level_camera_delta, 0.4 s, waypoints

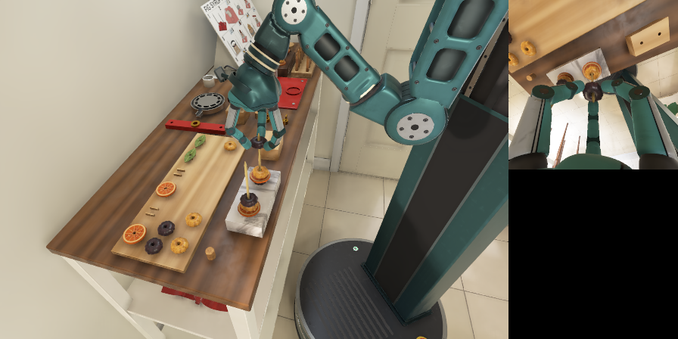R -15 360 471, 0 100 0, 95 0 32, 31, tips 0 -25 152, 20 12 152, -20 12 152. Base. Camera 1356, -5 69 73, 100 7 0

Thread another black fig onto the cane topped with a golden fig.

R498557498500500500485t500504499i494495497m505494498 B500500500
